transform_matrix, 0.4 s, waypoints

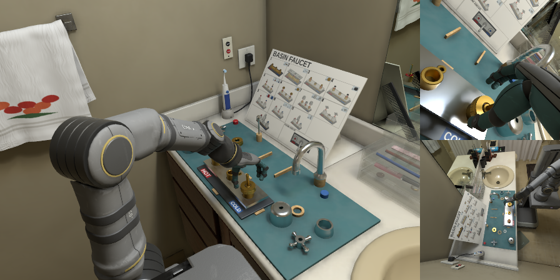R 234 -356 79, 2 -2 -100, -10 -99 1, 61, tips 13 2 104, 20 75 105, 6 76 105. Base. Camera -302 -14 630, 77 -35 -54, -47 -87 -11
matrix: 0.995 -0.099 0.020 0.234 -0.099 -0.995 -0.016 -0.356 0.022 0.014 -1.000 0.079; gripper: 0.061; thumb: 0.013 0.002 0.104; index: 0.020 0.075 0.105; middle: 0.006 0.076 0.105
base: 0.000 0.000 0.000

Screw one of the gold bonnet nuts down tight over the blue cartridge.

matrix: 0.996 -0.090 0.001 0.227 -0.090 -0.996 -0.002 -0.349 0.001 0.002 -1.000 0.087; gripper: 0.060; thumb: 0.013 0.003 0.104; index: 0.020 0.076 0.105
